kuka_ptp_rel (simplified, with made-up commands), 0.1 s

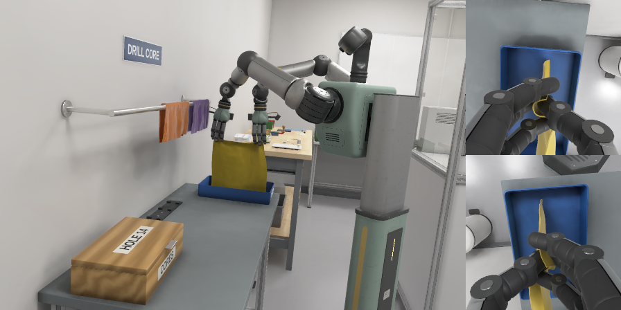R joints 121 -1 -116 85 -69 37 46, 516 29 272, -7 -3 -100, -60 80 2, 0, tips 0 -4 144, 23 -6 143, 0 9 150, -23 -4 143. L joints 117 8 -130 63 -71 31 -91, 681 154 270, 9 10 -99, 60 -80 -3, 0, tips 0 3 144, 23 6 143, 0 -11 149, -23 5 143. Torso joints 785. Base. Camera -801 1431 534, 72 -67 -17, -67 -74 7

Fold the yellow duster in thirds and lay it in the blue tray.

R: PTP_REL {A1 -0.32, A2 -0.01, A3 0.28, A4 0.19, A5 0.23, A6 -0.39, A7 0.42}
L: PTP_REL {A1 -0.02, A2 0.52, A3 0.07, A4 0.74, A5 0.10, A6 -0.41, A7 0.20}
L: GRIP(0.4)
